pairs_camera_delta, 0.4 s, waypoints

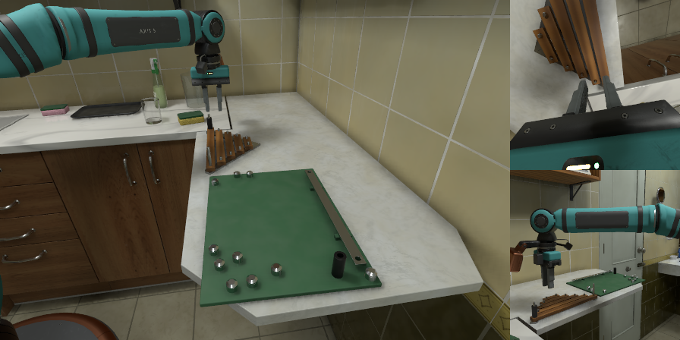R -131 -199 867, 3 87 49, -99 8 -10, 27. Camera 1270, -3 -87 -49

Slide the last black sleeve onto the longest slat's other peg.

position x=+69 y=+72 z=-133 rotation rx=-0.2 ry=+0.1 rz=-0.1
